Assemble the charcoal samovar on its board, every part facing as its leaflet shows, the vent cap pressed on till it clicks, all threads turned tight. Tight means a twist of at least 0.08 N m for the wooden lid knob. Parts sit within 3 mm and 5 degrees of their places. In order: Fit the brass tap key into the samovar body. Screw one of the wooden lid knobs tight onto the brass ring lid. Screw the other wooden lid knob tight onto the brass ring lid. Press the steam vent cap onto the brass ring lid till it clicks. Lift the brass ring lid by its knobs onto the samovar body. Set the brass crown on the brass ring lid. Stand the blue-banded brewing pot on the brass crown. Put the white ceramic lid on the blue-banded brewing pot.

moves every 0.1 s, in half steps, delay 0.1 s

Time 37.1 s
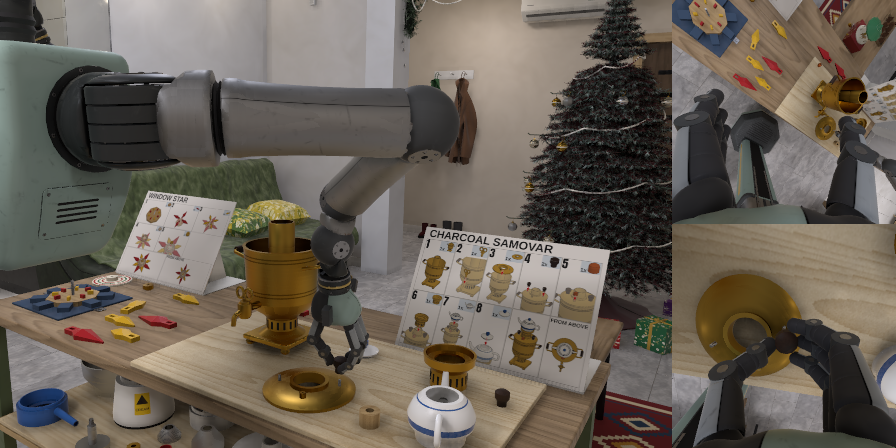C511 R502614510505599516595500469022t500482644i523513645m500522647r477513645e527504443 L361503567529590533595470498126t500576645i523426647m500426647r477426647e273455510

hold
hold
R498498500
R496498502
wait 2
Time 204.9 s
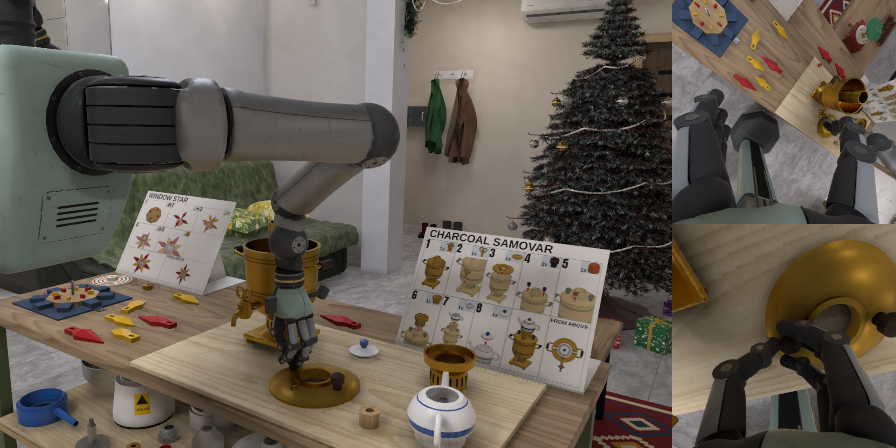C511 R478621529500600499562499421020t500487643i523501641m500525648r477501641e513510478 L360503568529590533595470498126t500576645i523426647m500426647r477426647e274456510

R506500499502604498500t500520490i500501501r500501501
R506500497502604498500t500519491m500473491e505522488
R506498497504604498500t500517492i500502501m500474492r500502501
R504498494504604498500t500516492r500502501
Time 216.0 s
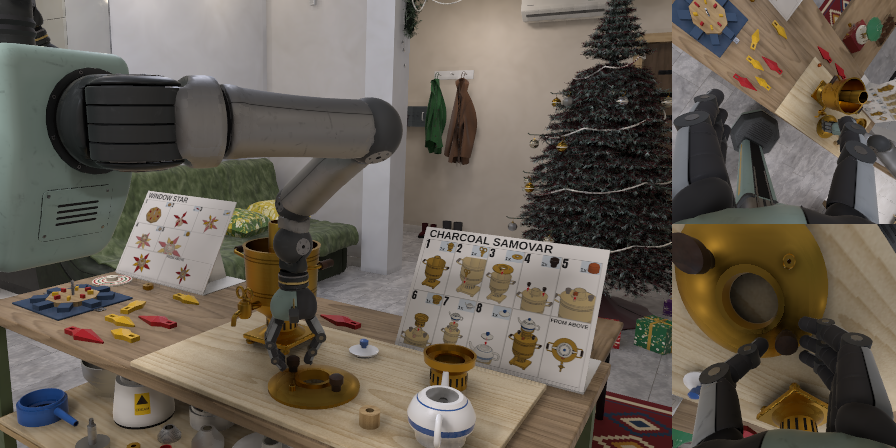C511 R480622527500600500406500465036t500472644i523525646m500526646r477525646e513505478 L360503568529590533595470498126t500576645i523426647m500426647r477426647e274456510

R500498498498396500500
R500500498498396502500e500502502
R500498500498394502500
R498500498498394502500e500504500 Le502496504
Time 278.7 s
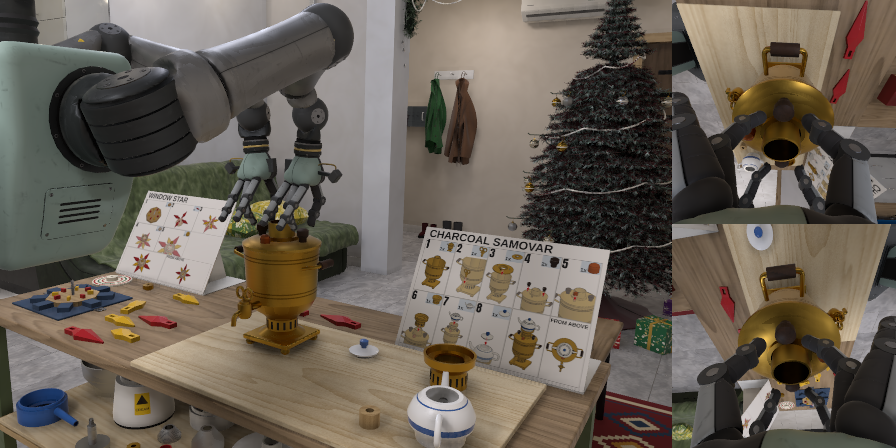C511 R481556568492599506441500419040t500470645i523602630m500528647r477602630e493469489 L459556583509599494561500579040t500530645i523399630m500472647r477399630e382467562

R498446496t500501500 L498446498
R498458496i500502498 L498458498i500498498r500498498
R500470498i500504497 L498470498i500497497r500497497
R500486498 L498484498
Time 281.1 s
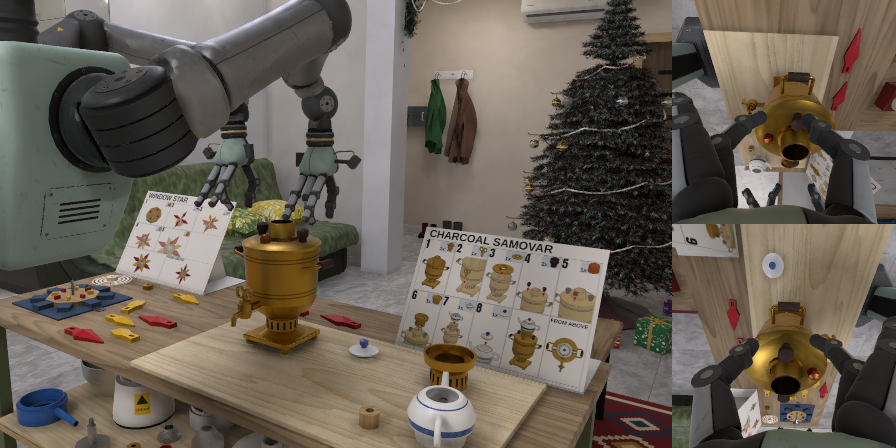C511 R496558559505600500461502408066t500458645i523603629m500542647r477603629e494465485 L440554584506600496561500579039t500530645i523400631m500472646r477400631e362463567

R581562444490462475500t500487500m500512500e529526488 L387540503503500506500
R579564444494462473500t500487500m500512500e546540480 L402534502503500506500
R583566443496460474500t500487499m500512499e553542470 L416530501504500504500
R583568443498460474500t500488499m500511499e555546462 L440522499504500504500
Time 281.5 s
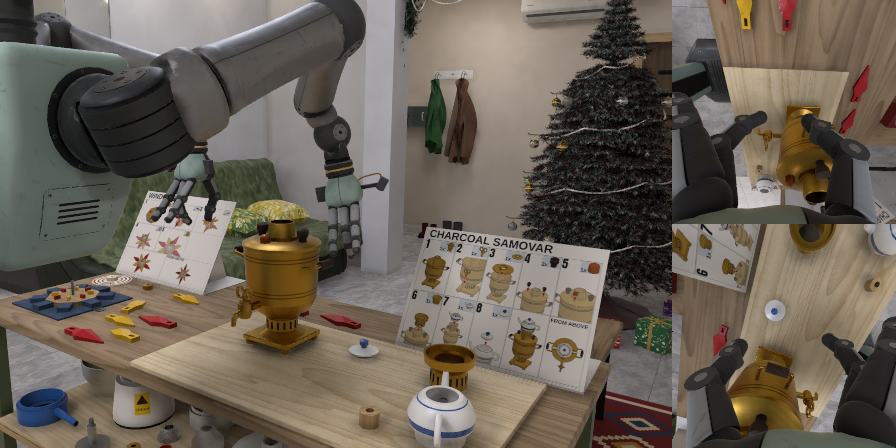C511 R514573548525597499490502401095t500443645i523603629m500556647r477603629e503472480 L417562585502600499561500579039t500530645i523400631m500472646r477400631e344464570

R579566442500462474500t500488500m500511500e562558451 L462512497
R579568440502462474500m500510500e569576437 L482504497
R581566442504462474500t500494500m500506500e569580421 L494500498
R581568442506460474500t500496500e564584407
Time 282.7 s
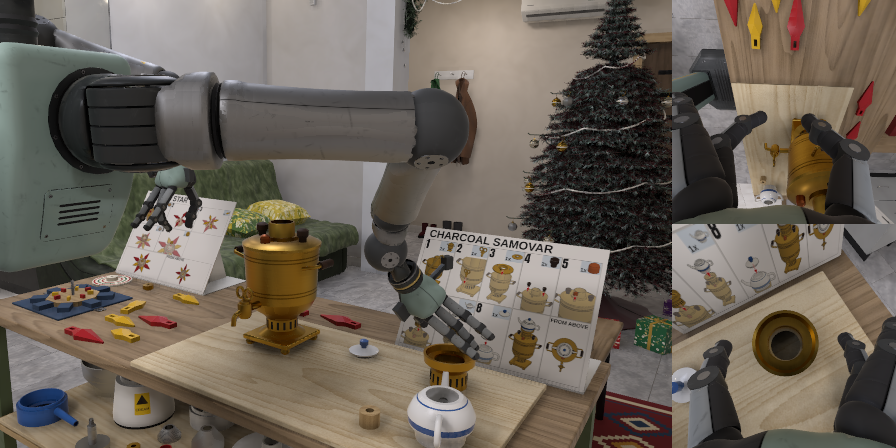C511 R555604522555577533552500414126t500428645i523603629m500571647r477603629e528505435 L410565585500600500561500579039t500530645i523400631m500472646r477400631e341465570

hold
R498496500
hold
R498496502
hold
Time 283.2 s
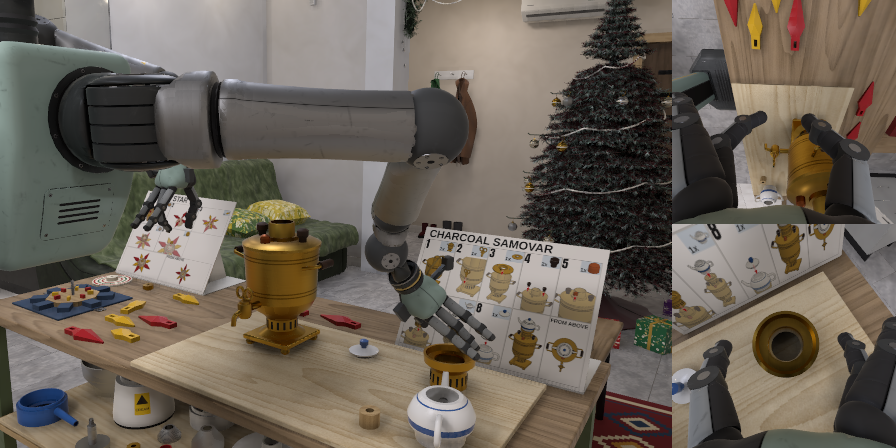C511 R555605522555577533552500414126t500428645i523603629m500571647r477603629e528505436 L410565585500600500561500579039t500530645i523400631m500472646r477400631e341465570

R498496502
hold
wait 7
R498500498
hold
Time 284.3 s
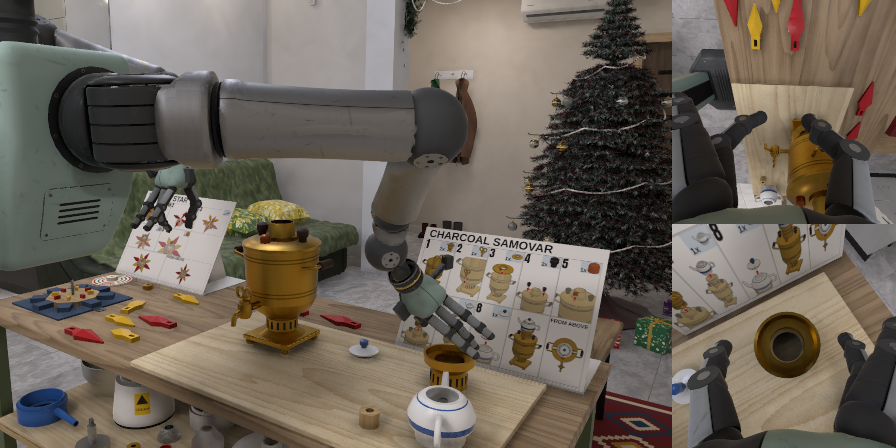C511 R555604522555577533552500414126t500428645i523603629m500571647r477603629e528505436 L410565585500600500561500579039t500530645i523400631m500472646r477400631e341465570

hold
hold
R498502498
R500510498
R502520498500498498500
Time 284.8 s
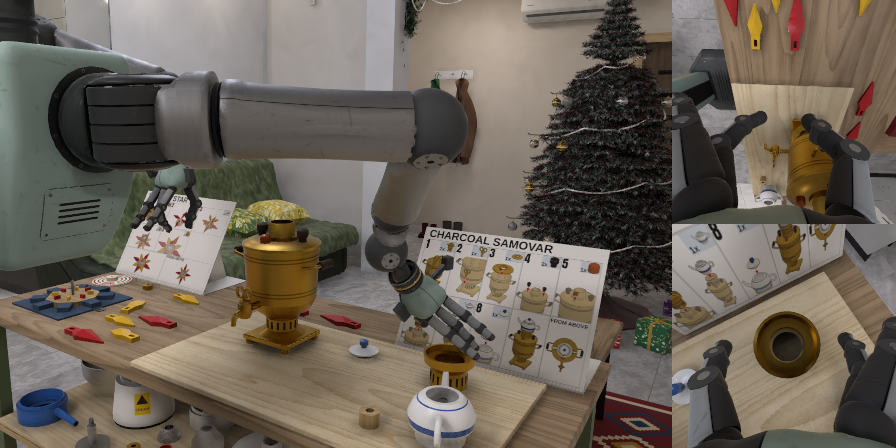C511 R555605522555577533552500414126t500428645i523603629m500571647r477603629e528505436 L410565585500600500561500579039t500530645i523400631m500472646r477400631e341465570

R502526498
R502532498e500526506
R500534498e500530504
R500530498e497524508
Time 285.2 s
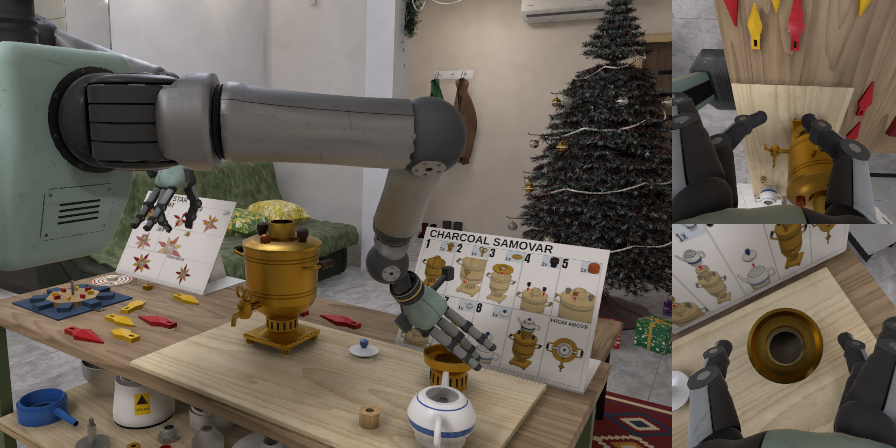C511 R556612522555577533552500415126t500428645i523603629m500571647r477603629e528510437 L410565585500600500561500579039t500530645i523400631m500472646r477400631e341465570

R500522500e497518510
R498514500
R496508500
R498502500
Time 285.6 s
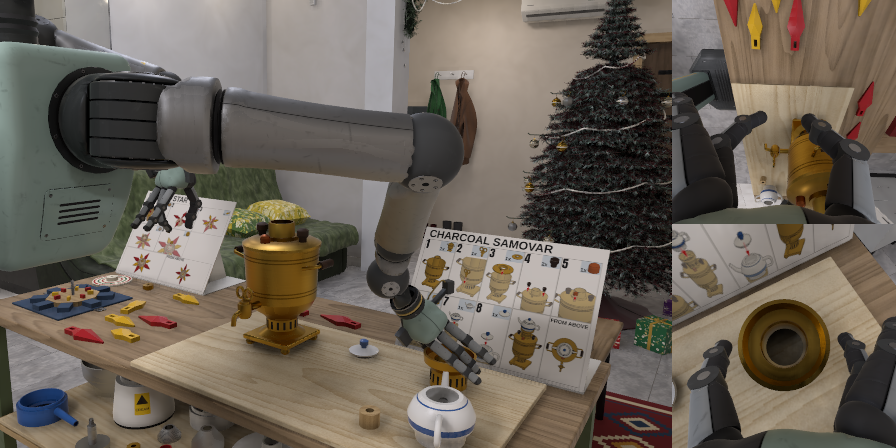C511 R556617522555577533552500415126t500428645i523603629m500571647r477603629e528513438 L410565585500600500561500579039t500530645i523400631m500472646r477400631e341465570

hold
R498498498
Rt500502500m500498500
Rt500505500m500495500
Rm500495500
Rt500504500m500495500
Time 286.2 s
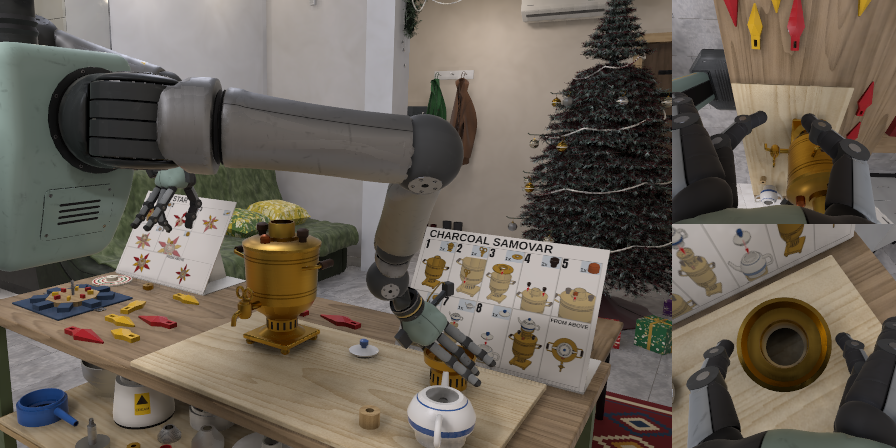C511 R556617522555576534552500415114t500433645i523603629m500564647r477603629e528513438 L410565585500600500561500579039t500530645i523400631m500472646r477400631e341465570

Rt500503500m500495500
Rt500503500m500495500
Rm500496500
Rt500503500m500496500
Rt500503500m500496500
Rt500503500m500496500
Rt500503500m500495500
Rt500503499m500495500
Rt500503499m500501500
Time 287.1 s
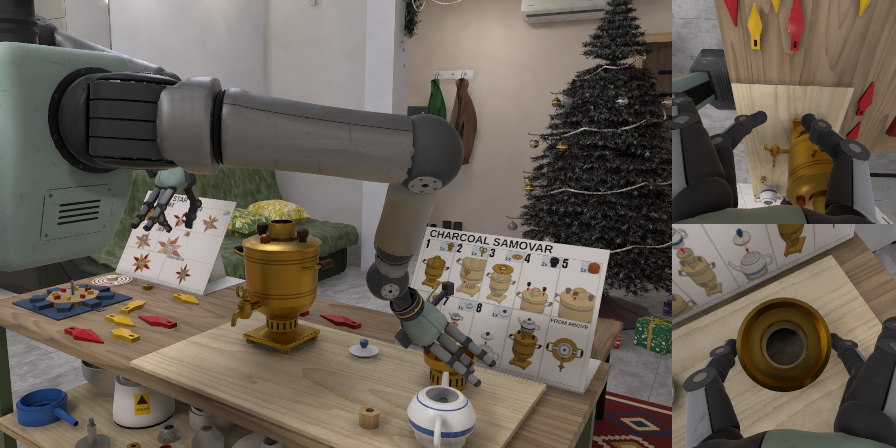C511 R556617522555576534552500415100t500439646i523603629m500556647r477603629e528513438 L410565585500600500561500579039t500530645i523400631m500472646r477400631e341465570

Rt500504499m500501500
Rt500502501m500494501
Rt500508502i500495504m500483501r500497502
Rt500514502i500494505m500474500r500494505
Rt500517501i500494505m500474499r500494505
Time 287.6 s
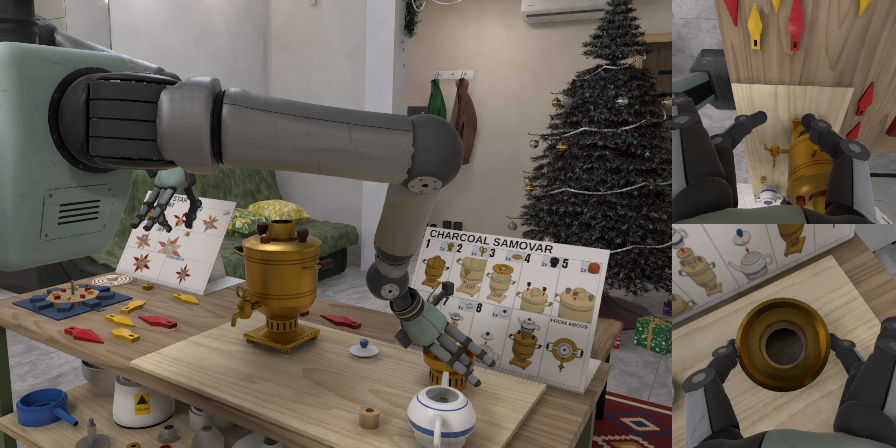C511 R556617522555576534552500415095t500441645i523600631m500554647r477601631e528513438 L410565585500600500561500579039t500530645i523400631m500472646r477400631e341465570

Rt500518501i500494505r500494505
Ri500494505m500475498r500494505
Ri500493505r500493505
Rt500516501i500493504r500493505
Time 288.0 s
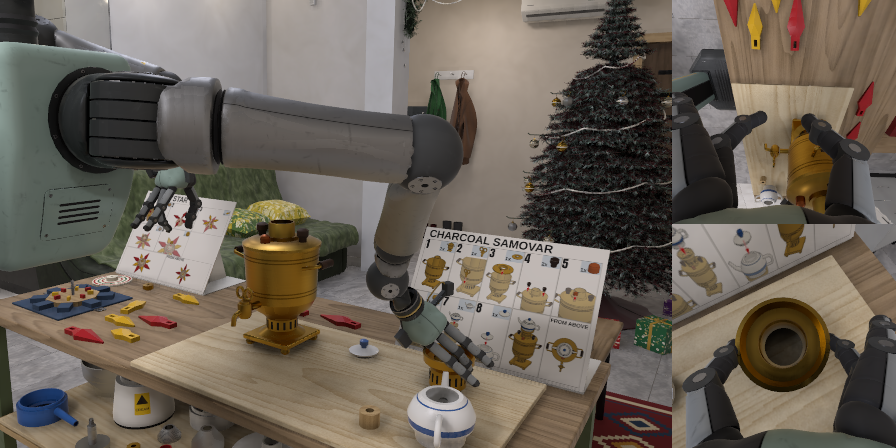C511 R556617522555576534552500415094t500442645i523592638m500553647r477593637e528513438 L410565585500600500561500579039t500530645i523400631m500472646r477400631e341465570

hold
Ri500494504m500474499r500496502
Ri500493504r500498501
hold
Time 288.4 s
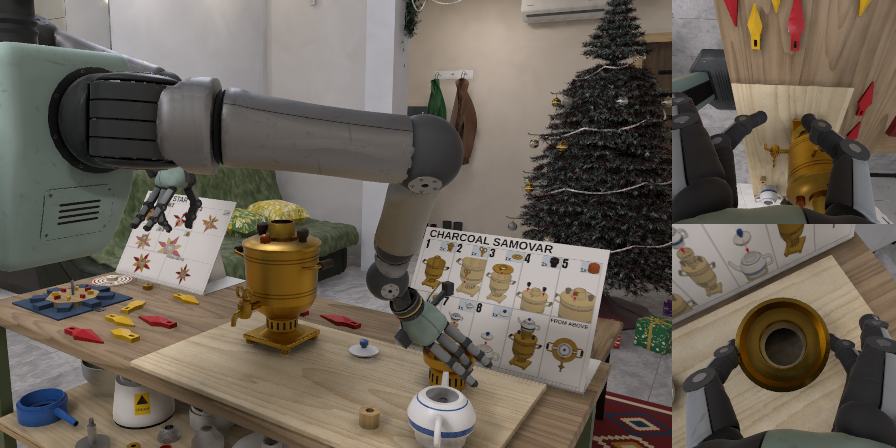C511 R556617522555576534552500415094t500442645i523586641m500553647r477587641e528513438 L410565585500600500561500579039t500530645i523400631m500472646r477400631e341465570

R496490500i500497501r500496502
R492480501502498500500i500498501
R479464506502494500500i500497501
R467448513500490500500r500497502
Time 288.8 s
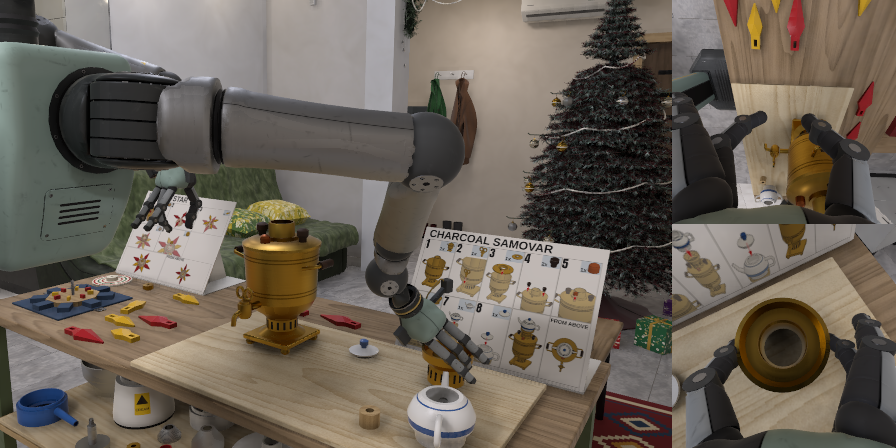C511 R554614523554576535554500416093t500442645i523580644m500553647r477583643e528511436 L410565585500600500561500579039t500530645i523400631m500472646r477400631e341465570

R452434522500486500500
R439424531500482500500
R431418538500480500500i500499500r500500499
R430416542500478500500
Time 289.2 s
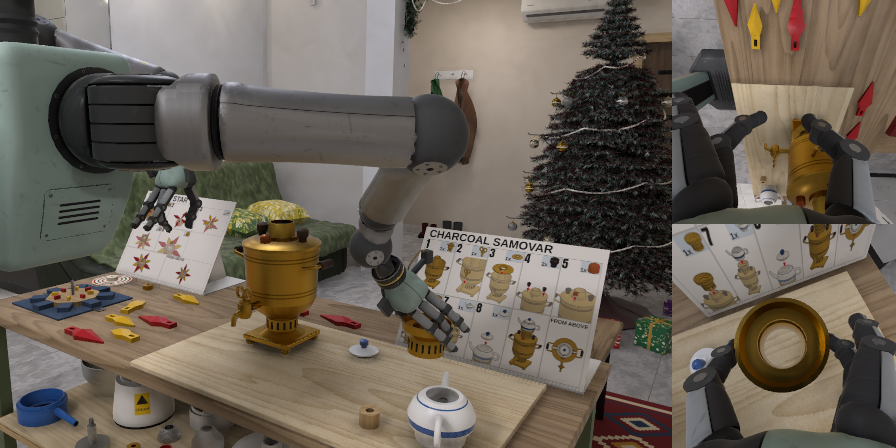C511 R542598529549576542565500424094t500441645i523578645m500553647r477581644e528505435 L410565585500600500561500579039t500530645i523400631m500472646r477400631e341465570

R430418540500478500500t500517501r500500499e498460524
R430418540500478500500r500497501
R430418540500478500500
R428418542500478500500
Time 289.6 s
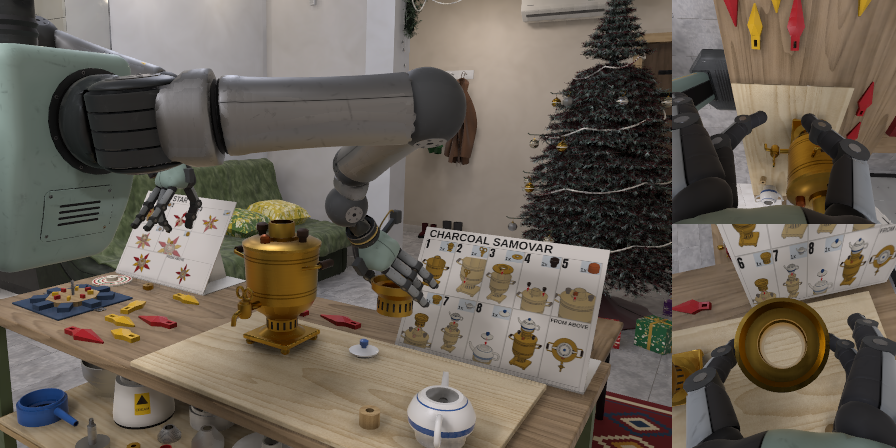C511 R527581539541576550577500436093t500442645i523577645m500553647r477579644e527497439 L410565585500600500561500579039t500530645i523400631m500472646r477400631e341465570

R430418542500478500500
R430416542500478500500
R428416542500478500500
R428416542500476500500
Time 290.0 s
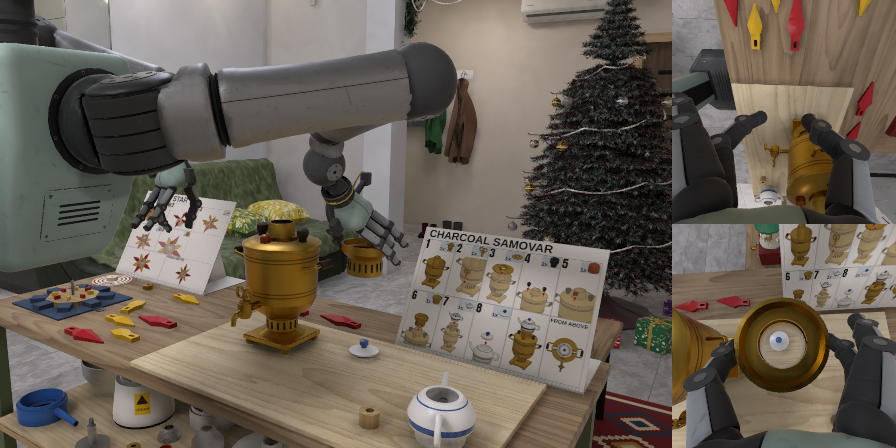C511 R513565547534576555585500448093t500442645i523577645m500553647r477578645e526490444 L410565585500600500561500579039t500530645i523400631m500472646r477400631e341465570

R430418540498476500500e481454537
R428420542500478502500e477452538
R426426544500476502500
R424438546500474500500
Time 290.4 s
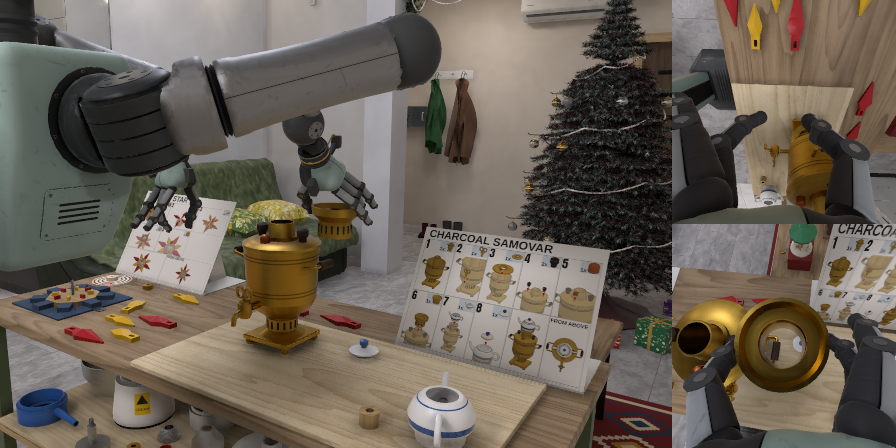C511 R495546557521577561594500466093t500442645i523577645m500553647r477578645e520478454 L410565585500600500561500579039t500530645i523400631m500472646r477400631e341465570

R428450544500474500500
R437464539500476500500
R453474530502482500500
R470486518502488500500
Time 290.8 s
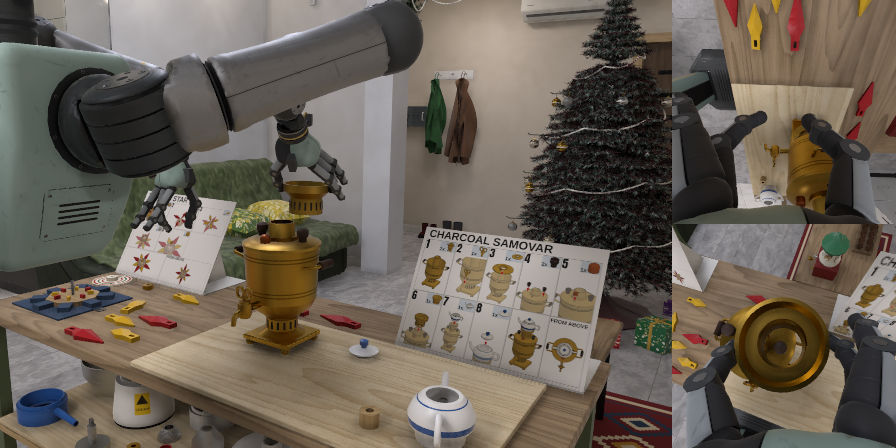C511 R482539566512577563598500482093t500442645i523577645m500553647r477578645e517475460 L410565585500600500561500579039t500530645i523400631m500472646r477400631e341465570

R485492507
hold
R498498496
hold
hold
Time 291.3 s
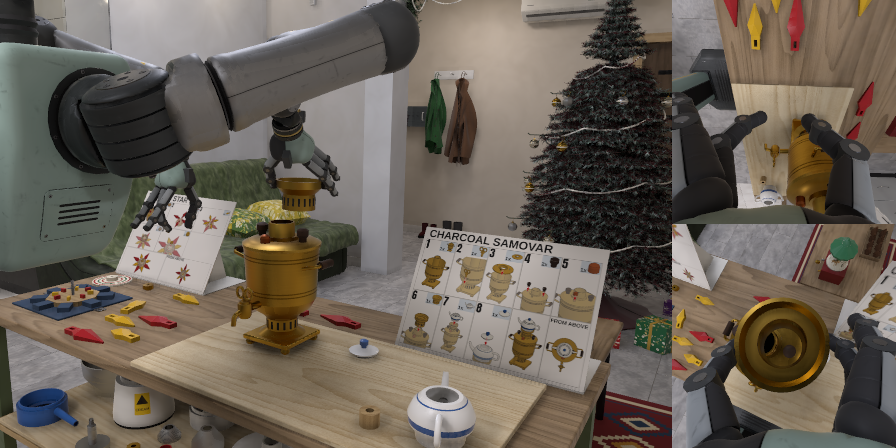C511 R480538568509576564599500485093t500442645i523577645m500553647r477578645e516475462 L410565585500600500561500579039t500530645i523400631m500472646r477400631e341465570

hold
hold
R500498496
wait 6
R494500500
R486502505
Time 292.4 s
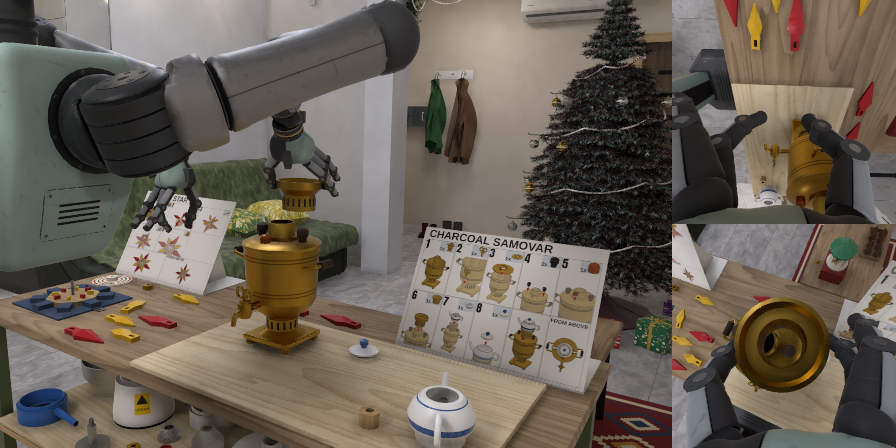C511 R480538567509576564599500485093t500442645i523577645m500553647r477578645e516475462 L410565585500600500561500579039t500530645i523400631m500472646r477400631e341465570

R475504510500500498500
R469506515500500496500
R464508519500500496500
R464512517500500496500e475494540
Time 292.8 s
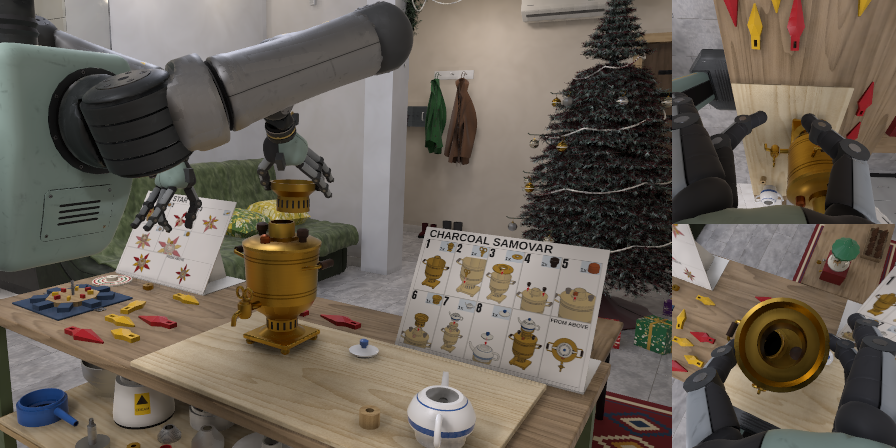C511 R475539570510576564599499485093t500442645i523577645m500553647r477578645e513474466 L410565585500600500561500579039t500530645i523400631m500472646r477400631e341465570

R473514512
R481512506500500498500
R492510501
R498504498
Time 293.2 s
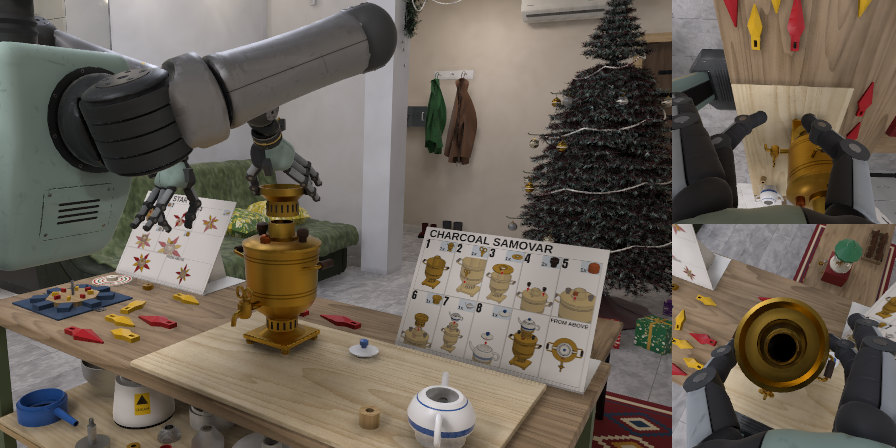C511 R469543574512576564599497485093t500442645i523577645m500553647r477578645e509474474 L409565585500600500561500579039t500530645i523400631m500472646r477400631e341465570

R500500496
hold
hold
hold
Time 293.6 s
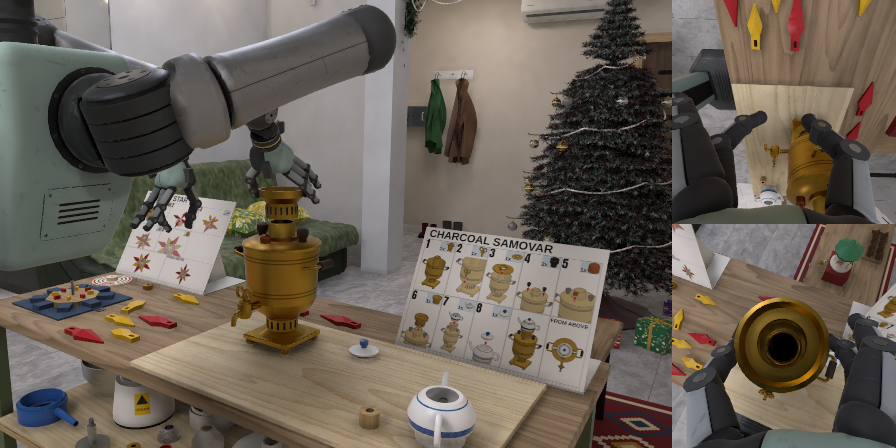C511 R469543573512576564599497485093t500442645i523577645m500553647r477578645e509474474 L410565585500600500561500579039t500530645i523400631m500472646r477400631e341465570

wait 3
R498500498
R498504498
R500510498
R500514496
R500518496
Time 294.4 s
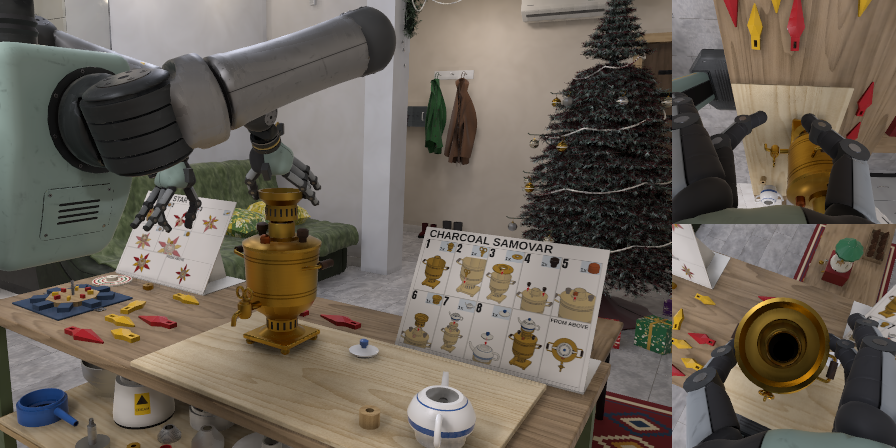C511 R469545574512576564599497485093t500442645i523577645m500553647r477578645e509475474 L410565585500600500561500579039t500530645i523400631m500472646r477400631e341465570

R498522496
R498524496
R498522496
R500520498
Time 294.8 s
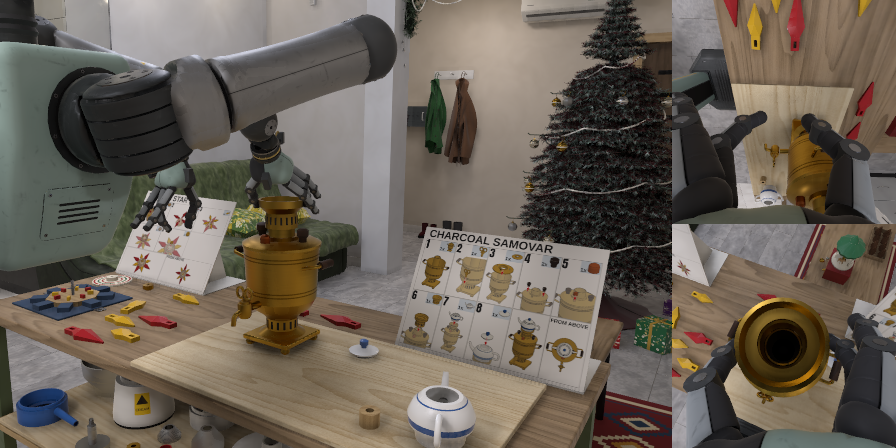C511 R469550574512576564599497485093t500442645i523577645m500553647r477578645e510478475 L410565585500600500561500579039t500530645i523400631m500472646r477400631e341465570

R500514498
R500508496
R498502496
R498500496
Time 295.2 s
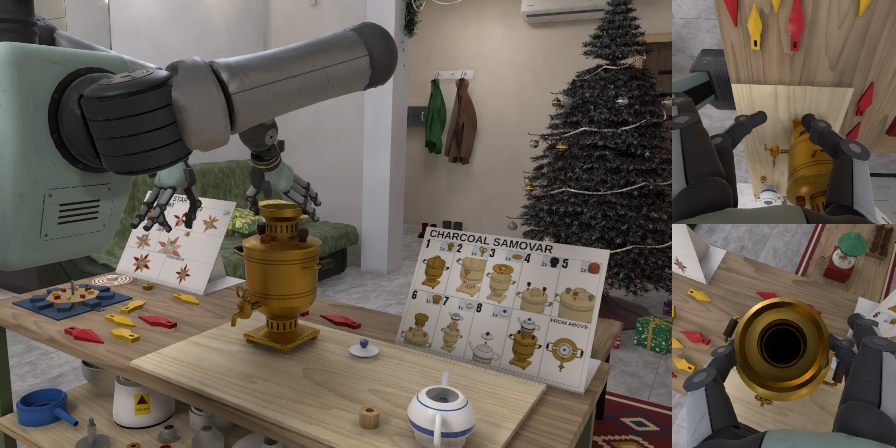C511 R469554574512576564599497485093t500442645i523577645m500553647r477578645e510480475 L410565585500600500561500579039t500530645i523400631m500472646r477400631e341465570

hold
hold
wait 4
R500500498500502500500t500508501m500487501
Rt500499500m500500501
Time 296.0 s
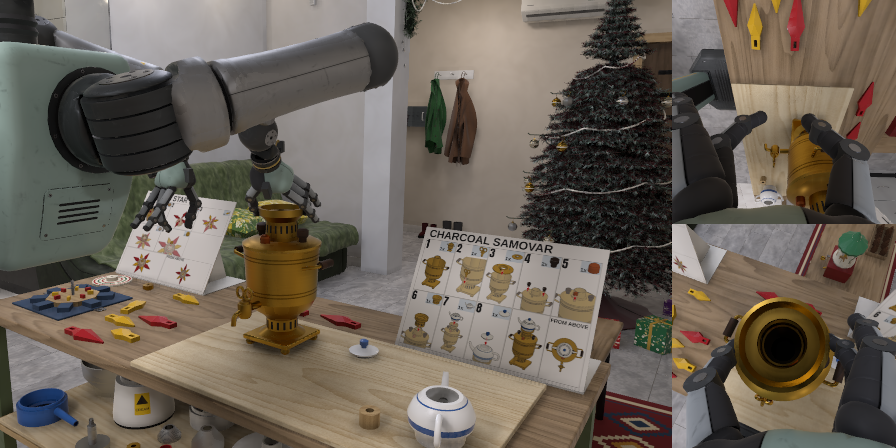C511 R469554573512576564599497485093t500442645i523577645m500553647r477578645e510480475 L410565585500600500561500579039t500530645i523400631m500472646r477400631e341465570

Rm500501500
Rt500499500
Rt500499500m500500499
R498498498t500498500i500502499m500501500r500502499
R498492498t500494501i500503499m500505500r500503499
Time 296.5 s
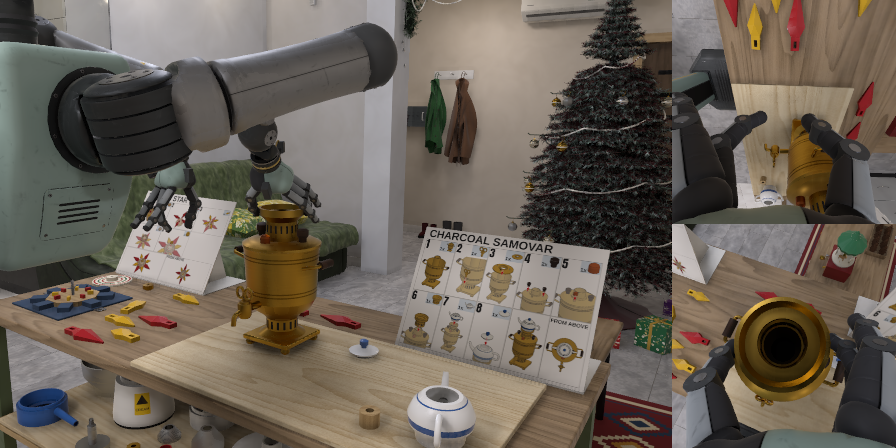C511 R469554574512576564599497484098t500439645i523577645m500555647r477578645e510480476 L410565585500600500561500579039t500530645i523400631m500472646r477400631e341465570

R498486498t500490500i500512494m500514500r500512494
R500476498i500514492m500511500r500514492
R500464496i500514492r500513491
R500456496t500499500i500512492m500501500r500513491
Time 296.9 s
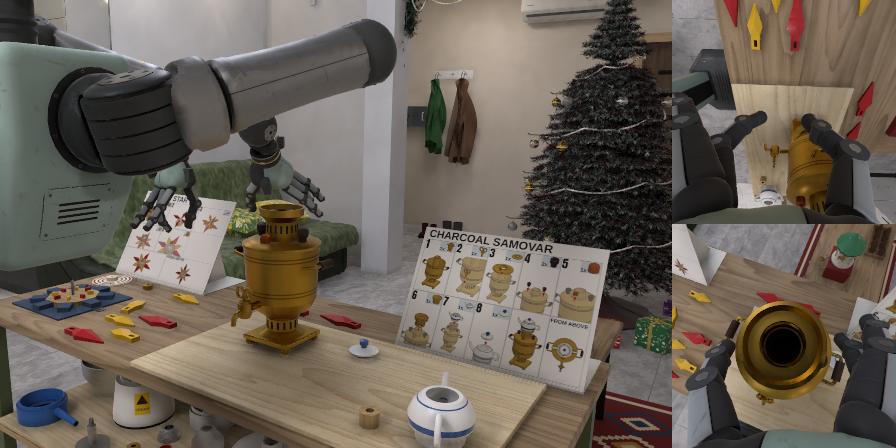C511 R469549574512576564599497484120t500430645i523591638m500568647r477592637e509478475 L410565585500600500561500579039t500530645i523400631m500472646r477400631e341465570

R498458496i500510493
R500464498t500501500i500507494r500507495
R500474498
R500486498i500502498
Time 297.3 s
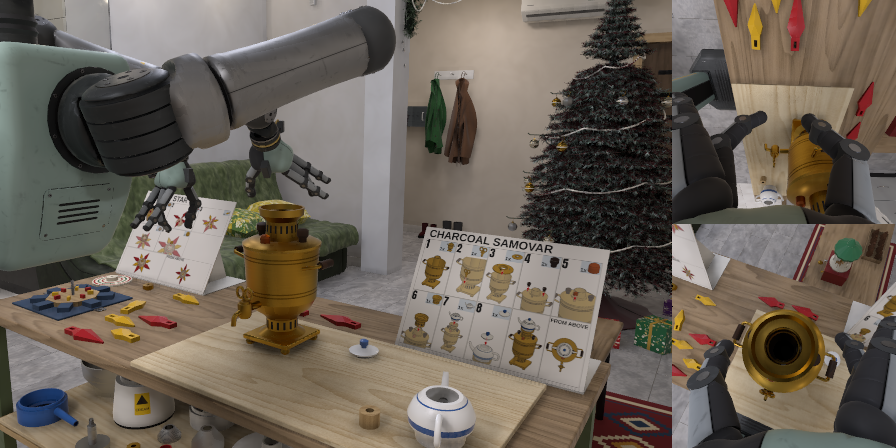C511 R469542573512576564599497484120t500430645i523600632m500568647r477602630e509474474 L410565585500600500561500579039t500530645i523400631m500472646r477400631e341465570

Ri500504496r500501499
Ri500504496
Ri500504496
hold
Ri500504496
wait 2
R509494489500508502500t500496500m500504500
R522490478496518504500t500494500m500506500
